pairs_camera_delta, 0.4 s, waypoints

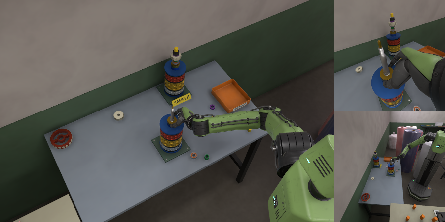R 31 43 1637, -63 35 70, 23 -77 59, 27, tips 12 19 124, 16 77 126, 6 45 63, -11 43 56. Base. Camera 1590, 2 -58 -81

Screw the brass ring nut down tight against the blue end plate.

position x=+0 y=-1 z=+0 rotation rx=+0.6 ry=-1.1 rz=-0.9 grip=+5 thumb thumb_x=+3 thumb_y=-4 thumb_z=+1 index index_x=+0 index_y=+1 index_z=+0 middle middle_x=+0 middle_y=-1 middle_z=+9 ring ring_x=+0 ring_y=-2 ring_z=+9 | base forward=+0 left=+0 turn_left=+0.0
